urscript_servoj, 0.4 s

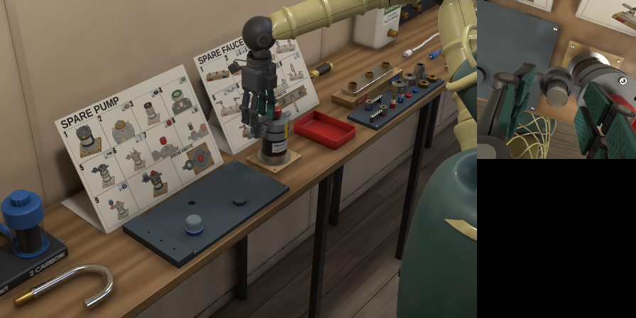R joints 150 40 37 107 -51 -75 55, 679 -257 1038, 0 0 -100, -25 -97 0, 54. Torso joints 484. Camera 28 1120 1910, 38 -74 -55, -89 -46 0
servoj([2.6112, 0.7032, 0.6476, 1.8702, -0.8920, -1.3083, 0.9670])
rq_move(133)
set_torso([0.484])

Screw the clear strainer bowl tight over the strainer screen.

servoj([2.5576, 0.6451, 0.7732, 1.8397, -0.8686, -1.3436, 0.7624])
